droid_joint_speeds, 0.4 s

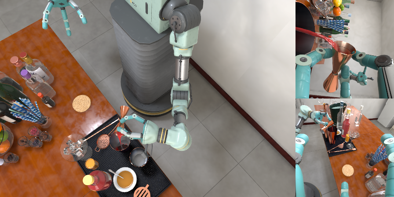R joints 62 37 -26 136 -125 90 -75, 431 -48 425, 39 83 -40, 78 -53 -33, 142, tips 0 -82 147, 71 41 147, -71 41 147. L joints 18 25 41 97 -119 114 -54, 488 369 259, 63 -78 -2, 49 38 79, 35, tips 0 23 146, 28 -17 147, -19 -10 145. Torso joints 363. Camera 539 601 1110, -23 -29 -93, -78 62 0

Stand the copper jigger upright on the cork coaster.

[0.01, 0.00, 0.00, 0.00, 0.00, 0.00, 0.00, 0.00, 0.000, 0.000, 0.000, 0.000, 0.000, 0.000, 0.000, 0.000, 0.000, 0.09, -0.05, 0.06, -0.11, -0.11, 0.13, 0.52, 0.86, 0.000, 0.000, 0.000, 0.000, 0.000, 0.000, 0.000, 0.000, 0.000, -0.003]
